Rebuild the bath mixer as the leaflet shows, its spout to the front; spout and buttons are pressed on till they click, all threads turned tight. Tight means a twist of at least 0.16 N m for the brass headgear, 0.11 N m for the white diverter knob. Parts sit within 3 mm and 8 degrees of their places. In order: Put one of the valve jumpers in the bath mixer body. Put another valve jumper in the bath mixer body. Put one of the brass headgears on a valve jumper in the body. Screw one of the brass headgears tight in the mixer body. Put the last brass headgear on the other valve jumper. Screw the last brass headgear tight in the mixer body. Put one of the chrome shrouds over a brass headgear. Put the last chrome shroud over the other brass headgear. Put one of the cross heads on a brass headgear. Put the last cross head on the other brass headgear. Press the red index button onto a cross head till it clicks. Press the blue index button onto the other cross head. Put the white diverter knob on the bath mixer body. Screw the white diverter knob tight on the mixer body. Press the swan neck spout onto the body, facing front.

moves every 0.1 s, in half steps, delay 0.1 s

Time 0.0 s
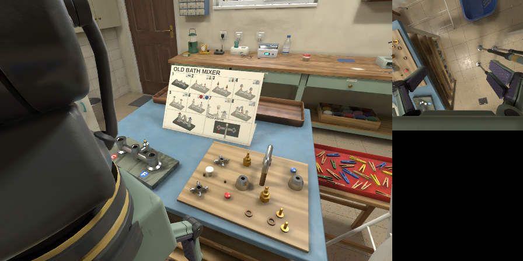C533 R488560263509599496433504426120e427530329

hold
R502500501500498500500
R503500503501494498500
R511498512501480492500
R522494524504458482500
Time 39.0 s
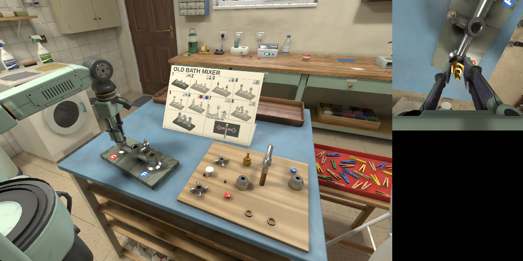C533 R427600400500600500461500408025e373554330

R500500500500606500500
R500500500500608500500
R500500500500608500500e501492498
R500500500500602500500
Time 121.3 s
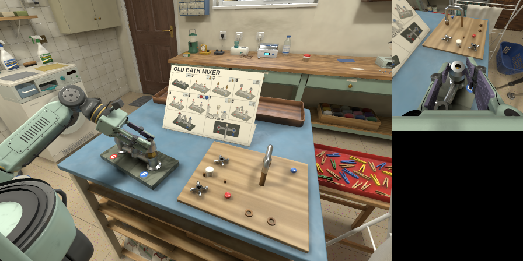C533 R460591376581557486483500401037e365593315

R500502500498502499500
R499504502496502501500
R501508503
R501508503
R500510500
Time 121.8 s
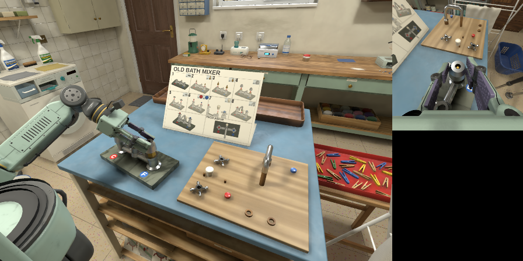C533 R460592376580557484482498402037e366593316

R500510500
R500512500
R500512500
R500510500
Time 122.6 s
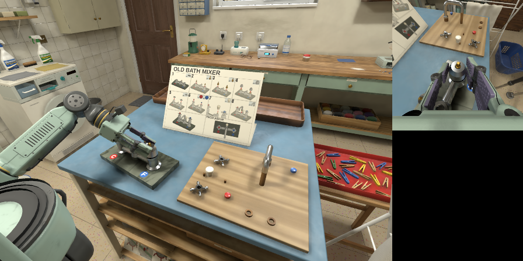C533 R460597376580557484482498402037e366596315

hold
R500502500
R500502500500500500500
R500500500
hold
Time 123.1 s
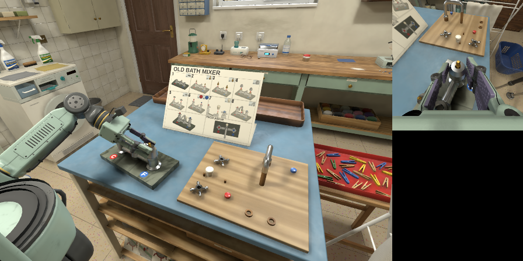C533 R460597376581557484482498402037e366596315

hold
hold
R500500500500500500518
hold
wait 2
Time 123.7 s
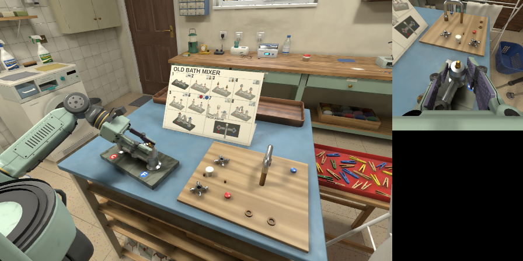C533 R460597376581557484482498402047e366596315

hold
hold
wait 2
R500488500
R500470500
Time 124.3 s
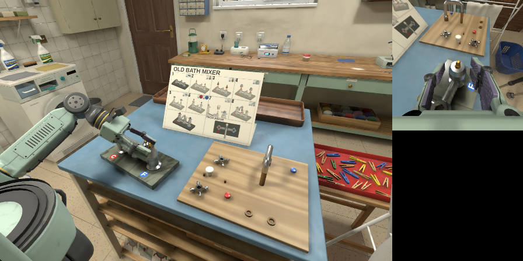C533 R460597376581557485482498402056e366596315

R502442501503496503500
R506424502510490508500
R514434502522478516500
R522454503535468522496
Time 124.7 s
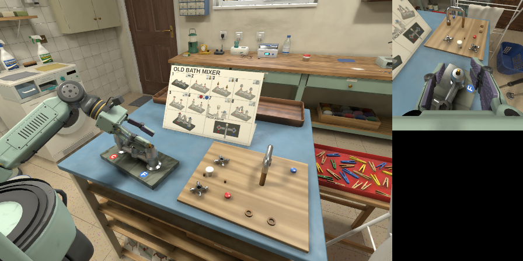C533 R461584377579561492488503401056e364585316

R530466505541460524500
R535472507540456519500
R553476507534454511500
R572478505523458499500
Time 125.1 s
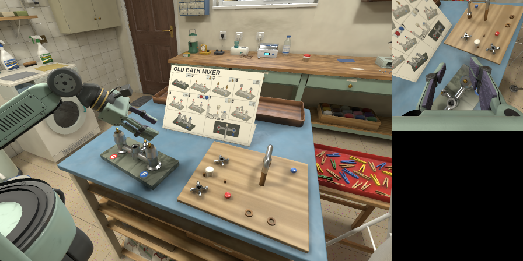C533 R468578378564570532514530406052e360567310

R600484503505466485500
R619492503485472474500
R627498504468478469500
R625504503459482470500
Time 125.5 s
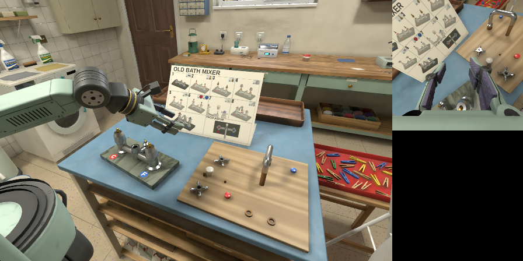C533 R490575379562564546540525412052e370552325

R617520502454482485500
R607536501451480503500
R582550501451480522500
R554560501457480536500e621462575
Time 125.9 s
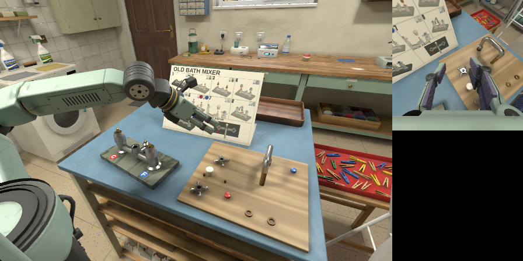C533 R514580379560574531553493415052e391543345

R538566500460480546500e626480571
R528566499465482550500e626500564
R522566497469482551500e629510555
R518566497474484548500e622506540
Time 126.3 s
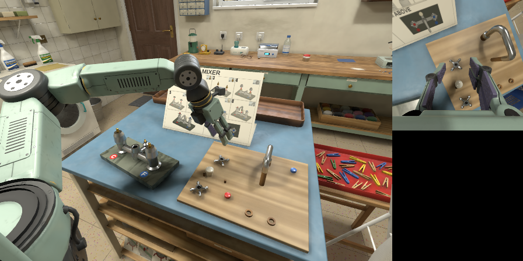C533 R521594379528595512567490427052e418542359

R513564498481488540500e599506526
R509558499488492530500
R503546499494496517500
R500532500498498506500
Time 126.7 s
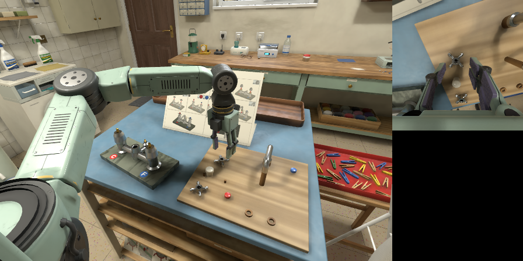C533 R524607379501600500575499433052e435544364

R500516500
hold
hold
hold
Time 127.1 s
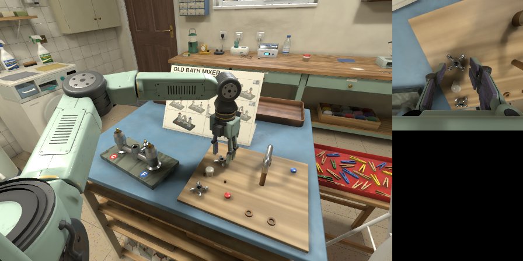C533 R524610379500600500575500434052e435545364

R500506500500496500500
R500514500500494500500
R502524501
R502530501
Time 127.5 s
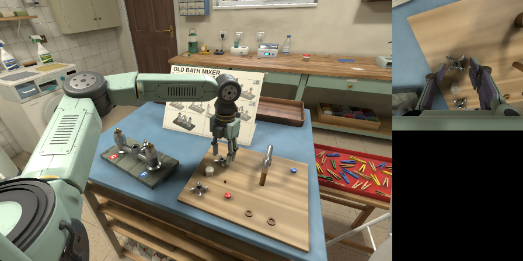C533 R524613379500600500577500436052e435546364

R500526500
R498516499
hold
hold
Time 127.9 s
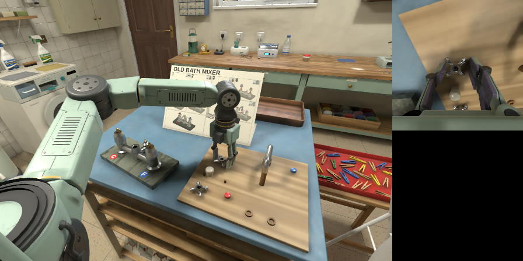C533 R524617379500600500577500436052e435548365

R502500501500500500460
R502500501500500500460
R500500500500500500460
R500500500500500500460
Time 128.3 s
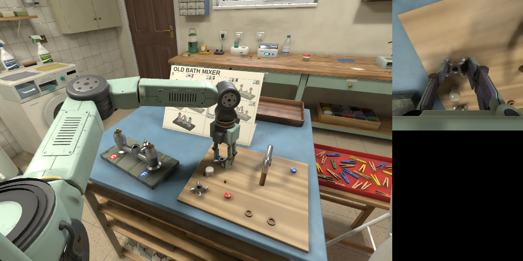C533 R524617379500600500577500436038e435548365

R500500500500500500462
hold
hold
hold
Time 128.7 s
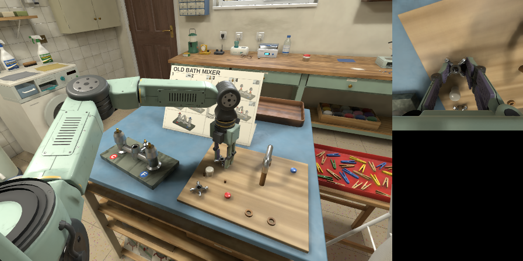C533 R524617379500600500577500436036e435548365

hold
hold
R500486500
R497468501503498499500
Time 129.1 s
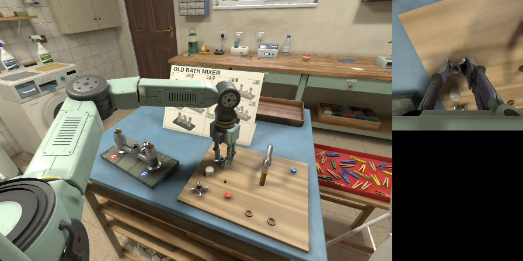C533 R524616379500600500577500436036e435547365

R493442502511496493500
R489424503519496487500e458464482
R483414507530494478500e433478480
R478414510538490473500e420502482
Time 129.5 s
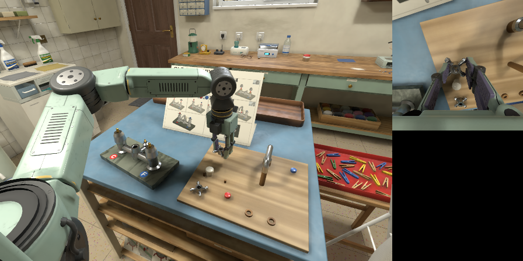C533 R522601380510598514579501439036e426541361

R471414512543488470500e414508478
R466416514543488470500e414494468
R458416514544488468500e409486456
R449420515542486469500e409490451
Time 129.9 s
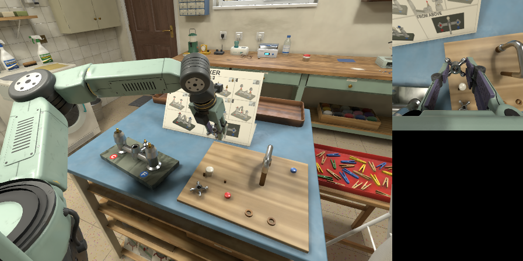C533 R514582382528584546585501447036e407540354

R431426519538484473500
R412436524534482480500
R392454528527480488500
R381472531516478497500
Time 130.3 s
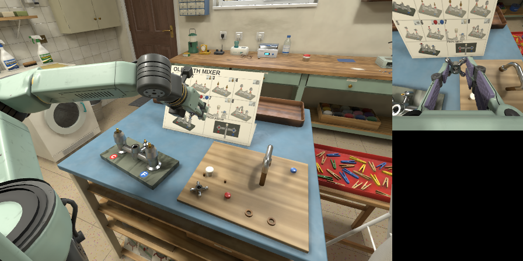C533 R499569386533566568590500456036e392541345

R376486531509476505500
R370496531504474508500
R370502531499474508500
R372504530495474509500
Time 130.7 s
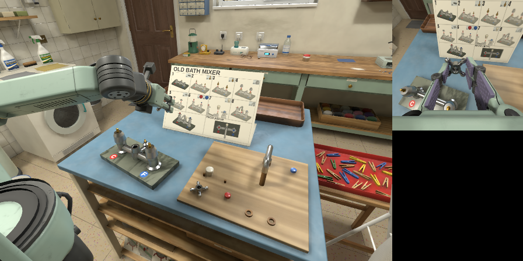C533 R472567392519562576596504473036e375545329

R375508529484476510500
R384514525473478506500
R398520522457478503500
R419524516448480500500
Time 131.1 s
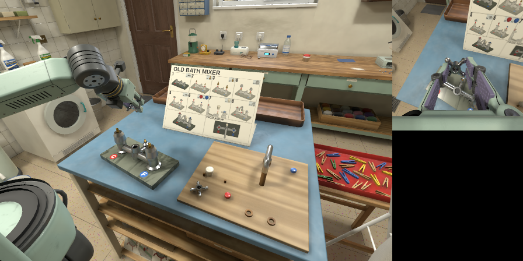C533 R443570399502576565599505490036e366547316

R440526510442484498500
R454528506440486497500
R463530503440488497500e533474540
R470532503444488497500e536478543
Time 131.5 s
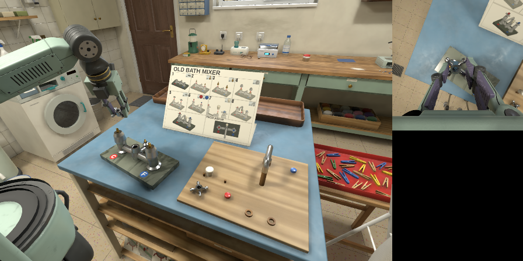C533 R432576400500597526600500500036e371543323

R476536503454490498500
R485542501468492500500
R492538499483496501500
R497530501
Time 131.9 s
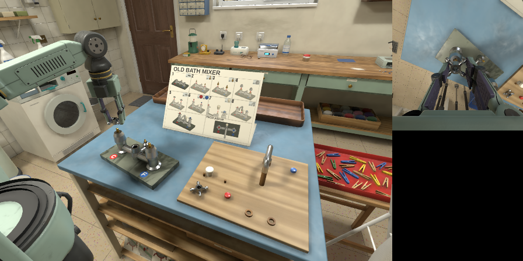C533 R428584400500600500600500506036e376544330

R500516500
R500504500500500500500
hold
hold
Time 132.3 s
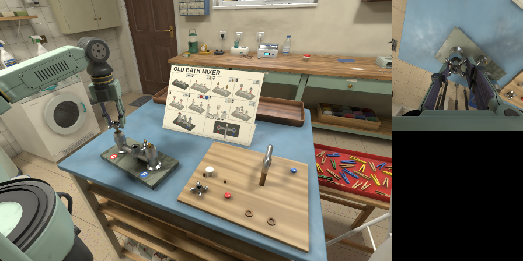C533 R428586400500600500600500506036e375545330

hold
R500504500
R500508500500498500500
R500510500
R500508500
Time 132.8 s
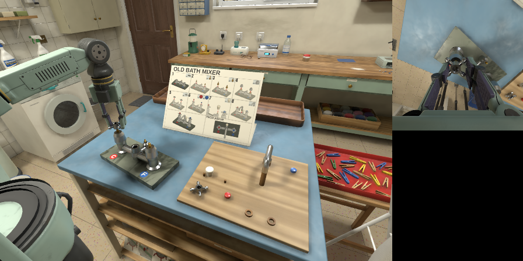C533 R428587400500600500600500507036e375546330

R500508500
R500510500
R500510500
R500508500
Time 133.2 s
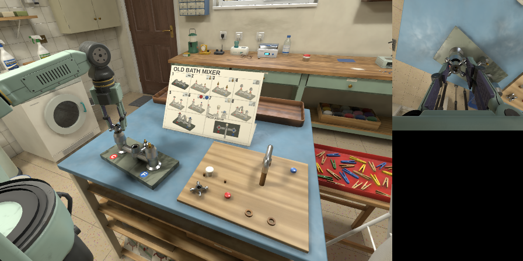C533 R428590400500600500600500507036e375547330

hold
R500502500
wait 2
R500502500500500500513
hold
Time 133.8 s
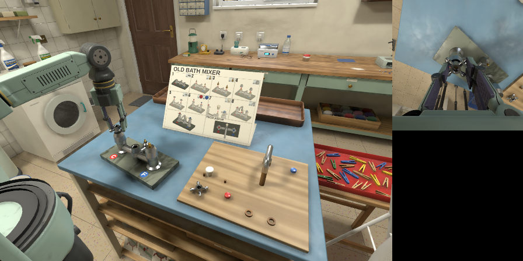C533 R428590400500600500600500507036e375547330

hold
hold
hold
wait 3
R500484500
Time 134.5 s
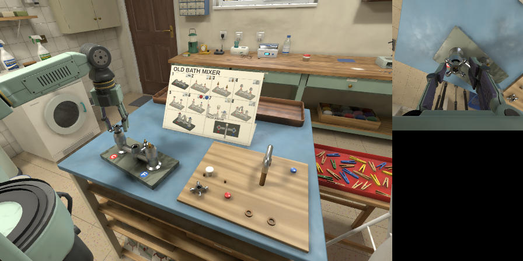C533 R428590400500600500600500507049e375547330

R500468500502500501500
R504448499512502502500
R510438501525506502500
R516444503543510504500
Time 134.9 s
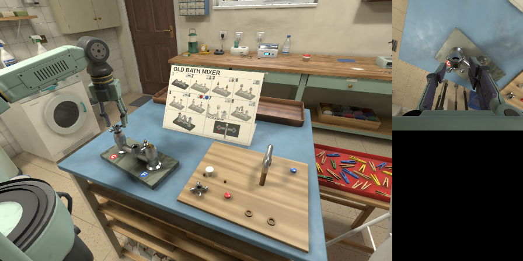C533 R429582400499600506600500506049e375542327

R522458503555512505503
R530466504561514505500
R538470506563514506500e469514454
R550472508563516506500
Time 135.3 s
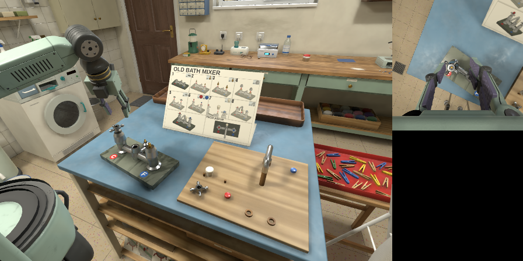C533 R433574401498592540600503498052e370541319

R566472509558518504500
R592478509546522502500
R616484506536526499500
R631490492521526494500
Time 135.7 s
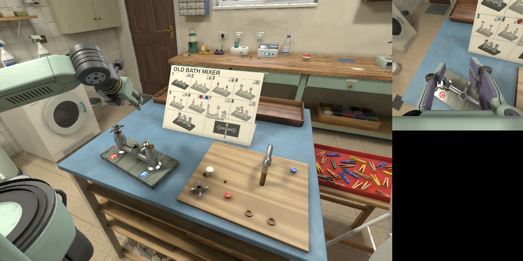C533 R451568403504565576598511486052e369543319

R628496474506526494500
R623500452498526493500
R613506430494526494500
R602512413489524496500
